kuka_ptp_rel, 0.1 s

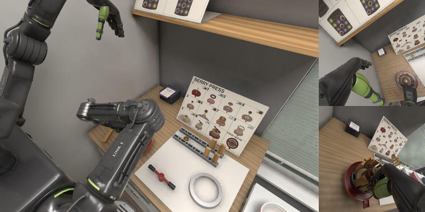R joints 105 -2 -104 108 77 -101 139, 388 38 1010, 0 -2 -100, 85 -53 1, 0, tips 15 36 124, 16 55 125, 6 45 63, -11 43 56, -22 42 51. L joints 137 3 -86 29 96 -113 33, 499 94 1439, -22 -3 -97, -97 -8 23, 96, tips 15 12 123, 21 -106 124, 4 -106 125, -13 -107 122, -28 -104 102. Torso joints 459. Base. Camera 107 -417 1651, 58 43 -69, 58 -81 -2

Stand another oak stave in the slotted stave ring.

R: PTP_REL {A1 -0.81, A2 0.05, A3 0.23, A4 0.01, A5 -0.68, A6 -0.51, A7 0.03}
L: PTP_REL {A1 0.11, A2 -0.27, A3 -0.05, A4 -0.61, A5 -0.05, A6 -0.08, A7 -0.35}
SET_torso({t1 -1.0})
